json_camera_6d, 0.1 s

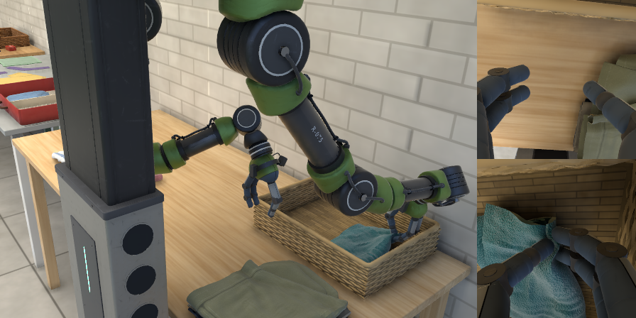R 449 213 1324, -13 84 53, 63 48 -61, 0, tips 0 -11 145, 12 4 146, -12 4 147. L 64 128 1272, -2 91 41, 62 33 -71, 54, tips 0 36 145, 12 -35 146, -12 -35 146. Base. Camera 777, 2 -91 -41
{"right": {"position": [0.449, 0.213, 1.324], "rotation": [0.768, -0.251, 0.589, 0.626, 0.484, -0.611], "gripper": 0.000, "thumb": [0.000, -0.011, 0.145], "index": [0.012, 0.004, 0.146], "middle": [-0.012, 0.004, 0.147]}, "left": {"position": [0.064, 0.128, 1.272], "rotation": [0.783, -0.239, 0.575, 0.622, 0.328, -0.711], "gripper": 0.054, "thumb": [0.000, 0.036, 0.145], "index": [0.012, -0.035, 0.146], "middle": [-0.012, -0.035, 0.146]}, "base": [0.000, 0.000, 0.000]}

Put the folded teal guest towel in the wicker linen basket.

{"right": {"position": [0.454, 0.210, 1.315], "rotation": [0.773, -0.248, 0.584, 0.632, 0.384, -0.674], "gripper": 0.000, "thumb": [0.000, 0.015, 0.130], "index": [0.012, -0.017, 0.135], "middle": [-0.012, -0.019, 0.134]}, "left": {"position": [0.064, 0.128, 1.272], "rotation": [0.783, -0.239, 0.575, 0.622, 0.329, -0.710], "gripper": 0.054, "thumb": [0.000, 0.036, 0.145], "index": [0.012, -0.035, 0.146], "middle": [-0.012, -0.035, 0.146]}, "base": [0.000, 0.000, 0.000]}
